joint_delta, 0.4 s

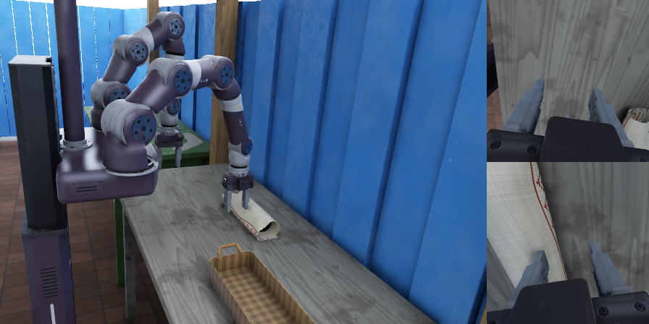R joints -25 50 25 83 1 22 113, 439 -7 68, 0 1 -100, -100 -2 0, 56. L joints 18 27 20 139 0 -6 72, 266 256 146, 0 0 -100, 100 1 0, 60. Torso joints 775. Base. Camera -75 -1128 653, 40 86 -32, 91 -40 7

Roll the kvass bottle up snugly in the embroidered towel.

R533592425361492620475501 L499501499498501502499500
